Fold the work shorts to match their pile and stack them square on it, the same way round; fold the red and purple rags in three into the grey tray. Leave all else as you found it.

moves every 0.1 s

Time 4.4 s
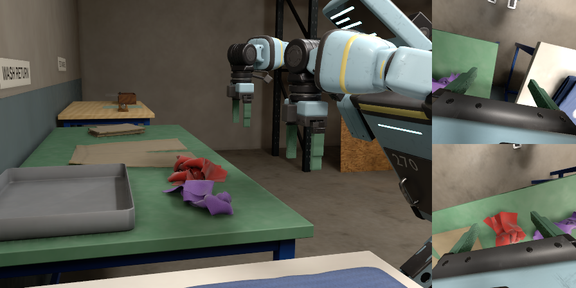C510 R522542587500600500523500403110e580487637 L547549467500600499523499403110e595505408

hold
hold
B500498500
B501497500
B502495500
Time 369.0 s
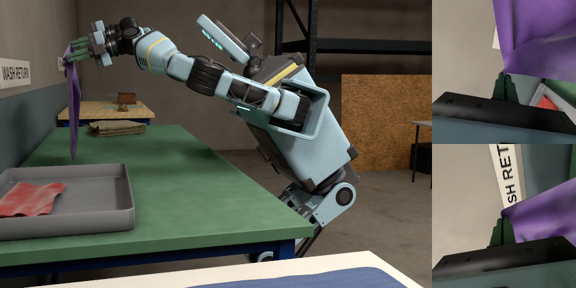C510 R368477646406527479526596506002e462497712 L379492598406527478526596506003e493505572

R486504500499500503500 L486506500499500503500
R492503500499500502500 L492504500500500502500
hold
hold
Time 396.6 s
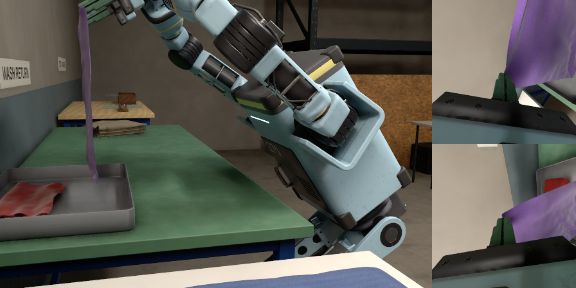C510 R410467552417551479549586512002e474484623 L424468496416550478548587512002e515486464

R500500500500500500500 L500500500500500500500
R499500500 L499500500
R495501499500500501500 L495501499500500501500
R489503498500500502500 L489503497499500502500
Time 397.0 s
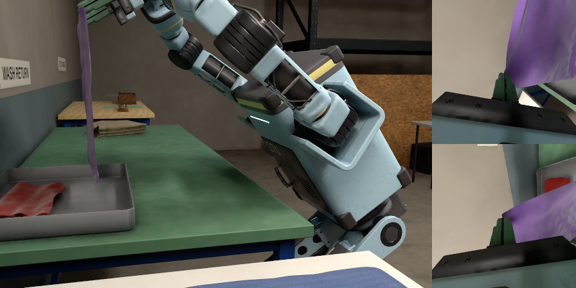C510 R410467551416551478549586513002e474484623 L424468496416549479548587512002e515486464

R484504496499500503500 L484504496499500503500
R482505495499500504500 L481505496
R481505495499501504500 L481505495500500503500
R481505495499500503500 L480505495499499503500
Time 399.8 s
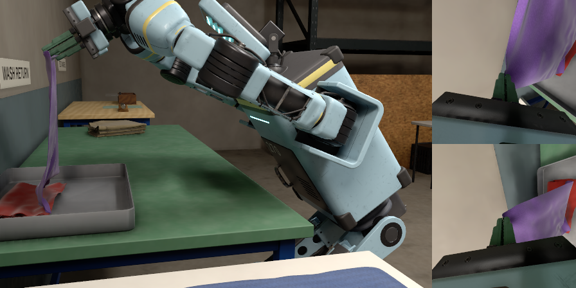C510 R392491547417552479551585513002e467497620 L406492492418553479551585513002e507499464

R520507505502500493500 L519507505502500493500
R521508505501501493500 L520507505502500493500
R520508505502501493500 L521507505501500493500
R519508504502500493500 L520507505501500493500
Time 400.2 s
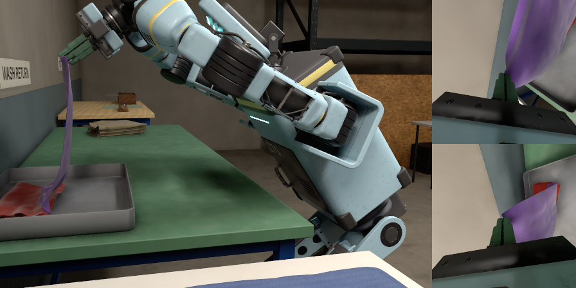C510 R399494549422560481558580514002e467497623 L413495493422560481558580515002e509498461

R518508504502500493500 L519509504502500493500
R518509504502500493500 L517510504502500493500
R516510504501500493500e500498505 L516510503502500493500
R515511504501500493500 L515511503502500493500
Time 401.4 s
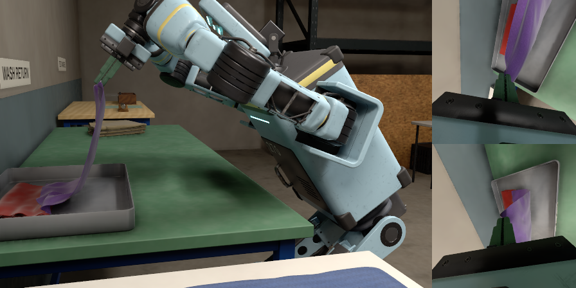C510 R419509553442580486578560520002e466500628 L433510498443581485578559520002e512501456

R512512502501500495500 L512512502501500495500
R512512503501500495500 L512512503502500495500
R512513503501500494500 L512512504502500495500
R511512503502500494500 L511512503501500495500
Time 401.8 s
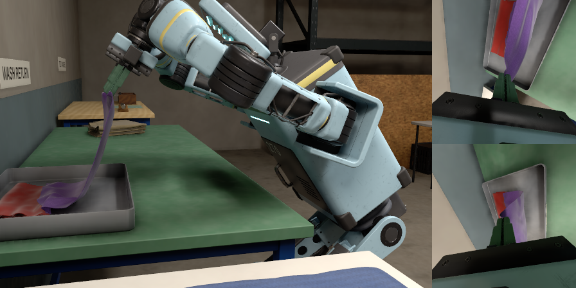C510 R423514554447584487581554520002e465503630 L437515499448584487582554521002e512503454

R510510502502500495500 L510511502501500494500
R509509502501500495500e500500502 L509510502501500494500
R507508502501500495500e501498503 L507507502501500495500e501499499
R506506502501500495500e501496501 L505505501501500495500
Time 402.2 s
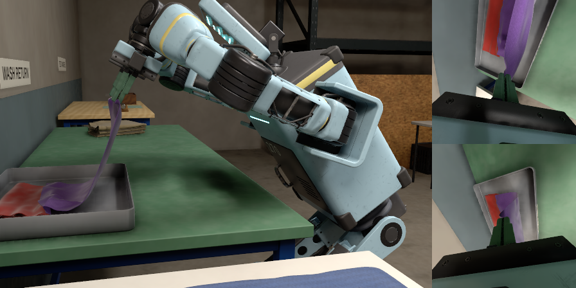C510 R428519555455588489586547522002e465503630 L442520500455589488586546522002e512504454

R504503501501500496500 L503503500
R501501500 L501502500
hold
hold
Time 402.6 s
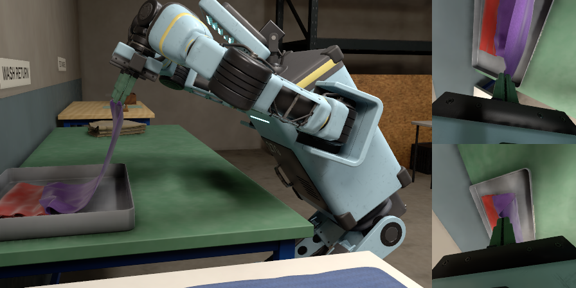C510 R429520555458590490587543522002e465502630 L443521500458590489587544522002e512504454

hold
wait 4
R504499501 L504499501
R507499502 L507498502501500499500
R509498502 L510498502
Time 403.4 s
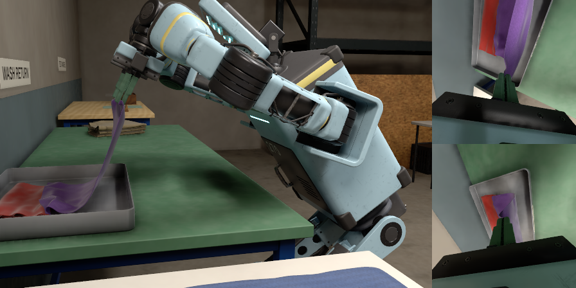C510 R430520556458590490587544522002e465502631 L444520500458590489587544522002e513504454

R510497502500500499500 L511498502
R511496503e502495504 L511497503500500499500
R513497504501500499500e504491506 L512496503e506492498
R513497504e504490506 L513497504500500499500e509489497
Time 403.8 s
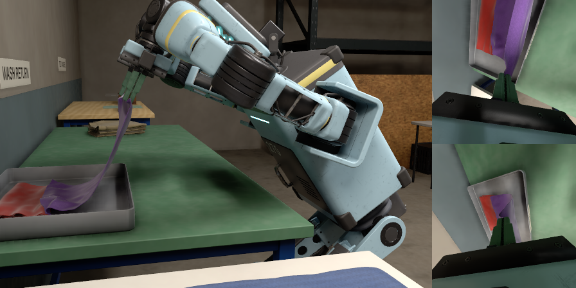C510 R435518557458590490588543522002e466500632 L449519502459591490588542522002e515502453

R512497503500500499500e504491506 L512497503500500499500e508490497
R511497502 L511497503
R511498502500500499500 L511498503501500499500
R510498502 L510498502501500499500
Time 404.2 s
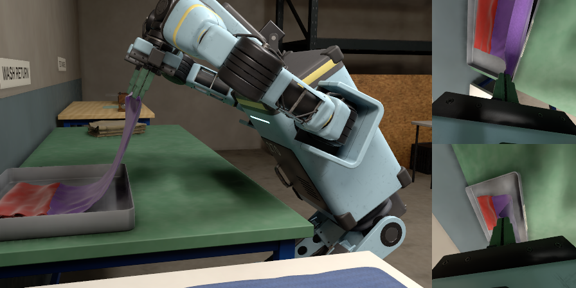C510 R440517558459591490588542522002e467498634 L454518503460591490588541523002e517500451

R508498502501500499500 L508498502
R505498502 L505498501500500499500
R501499501500500499500
L500500500
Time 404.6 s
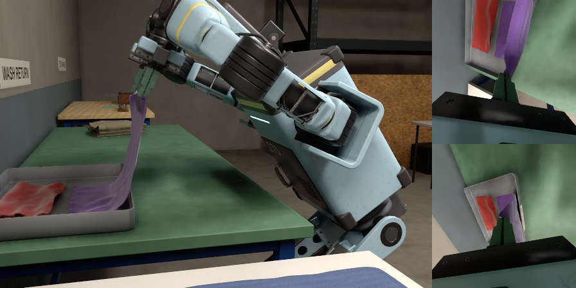C510 R442516559460591491588541522002e467497635 L456517503461591491589540523002e518499451

hold
hold
hold
hold
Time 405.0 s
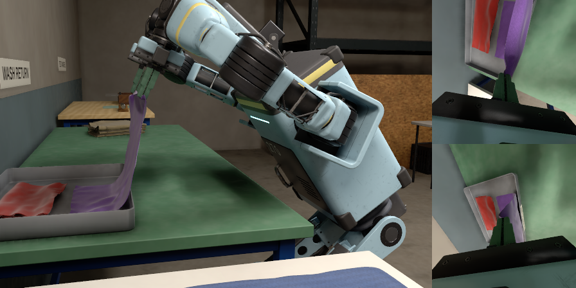C510 R442516559460591490589541522002e467497635 L456517504461592491589540523002e518499451

hold
hold
hold
hold
R496501499 L496501499
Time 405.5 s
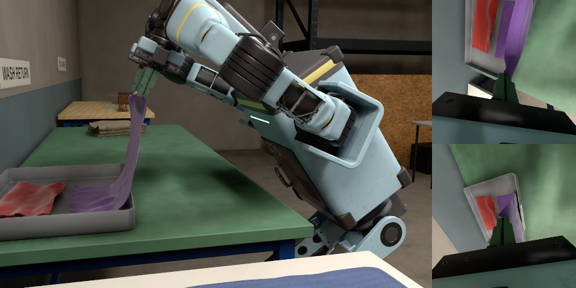C510 R442516559460591490589541522002e467497635 L456517504461591491589540523002e518499451

R492502498500500501500 L491502498499500501500
R488504497 L487504497
R487505496499499501500 L486505497
R486506496 L486506497500500501500
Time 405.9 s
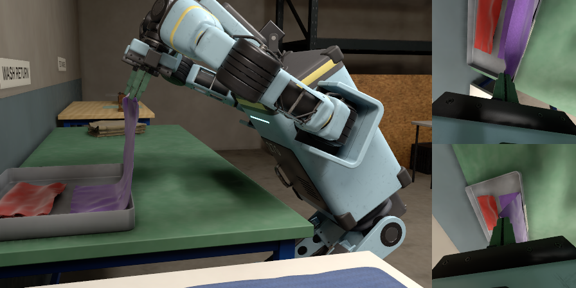C510 R437518557459591489588542523002e466499634 L451519502460591490588541522002e516500452

R486506497 L486506497
R487508497 L487508497
R488510497 L487509497
R487511497 L487511497
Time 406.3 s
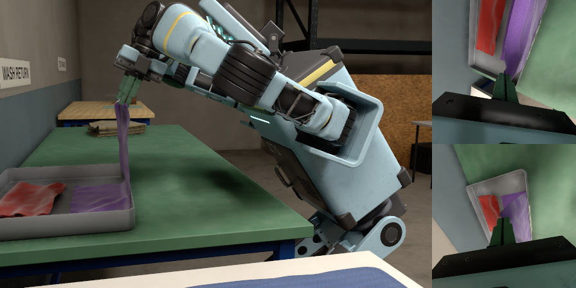C510 R431522556459591489588542523002e465501633 L445523501459591490588542522002e514502453

R487512497 L487512497
R488512497 L488512497
R488512497 L488512497
R488512497e499503498 L488512497
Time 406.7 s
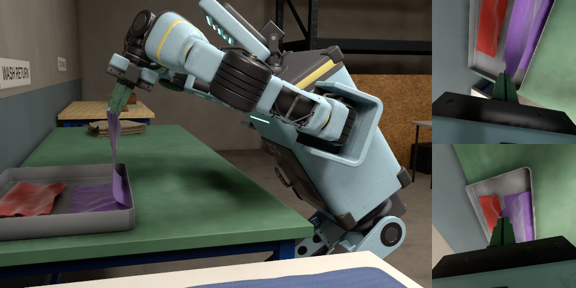C510 R426527555459591489588542523002e464504631 L440528500459591490588542522002e513505454

R487512497 L487512497
R487511497 L487512497
R487512497 L487511497
R488512497500500501500 L487511497
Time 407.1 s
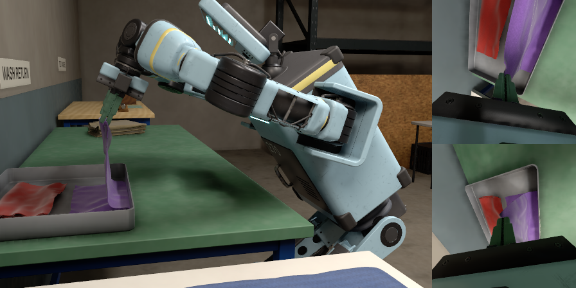C510 R420532553459591489588542523002e464506630 L434533498459591490588542522002e511508455

R489511497 L488511497
R490510498 L490510498
R490508498 L491508498
R492506499 L492507498
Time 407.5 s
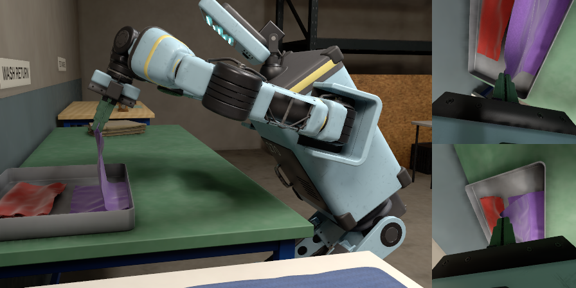C510 R416536552459590489588543522002e463509628 L430537497459591490588542522002e509510456

R495505499 L494505498
R497503499 L497503499
hold
hold
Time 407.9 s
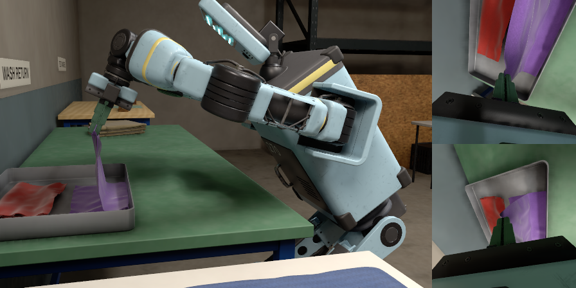C510 R415537552459590489588543522002e463510628 L429538497459591490588542522002e508511456

hold
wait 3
R497503500 L497503499500500501500
R494507499 L494506499
R491509498500500501500 L491509498499500501500
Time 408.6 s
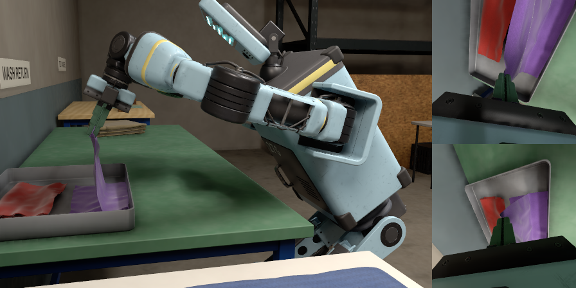C510 R413539552459590489588543522002e462510627 L427540497458590490587543522002e508512456

R490509497 L489509498499500501500
R489510497500500501500 L488510497
R488511497500500501500 L488511497500500501500
R486512498 L487512497500500502500
